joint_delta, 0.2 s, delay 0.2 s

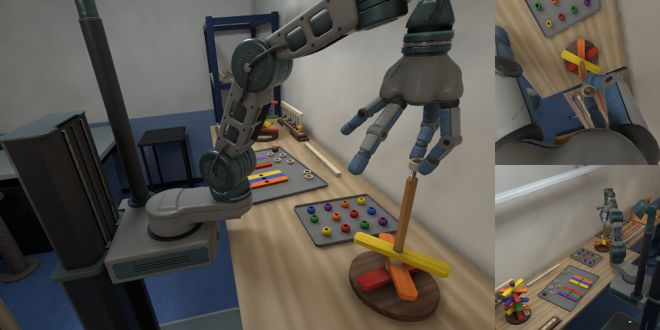R joints 8 35 18 57 0 105 27, 504 -287 306, 0 0 -100, 33 -94 0, 139, tips 0 -126 136, 32 0 163, 0 32 162, -126 0 136. Torso joints 589. Base. Camera 177 -643 498, 14 90 -42, 98 -19 -8

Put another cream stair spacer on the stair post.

R471534478581496442498497t500501500i497500499m500498499r500500500 B500500500
